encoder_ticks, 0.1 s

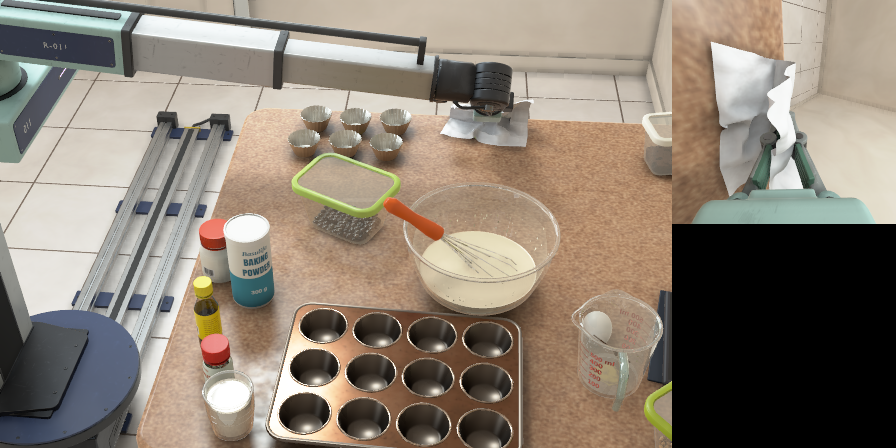R joints 0 85 248 248 45 -86 -4, 1002 162 929, 0 71 -71, 0 71 71, 2. Torso joints 690. Base. Camera 933 -1505 1988, -11 77 -63, 99 12 -3
2047,3011,248,248,2562,1069,2006,2,690,0,0,2048

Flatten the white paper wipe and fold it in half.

2072,2986,251,251,2684,1054,1965,0,690,0,0,2048
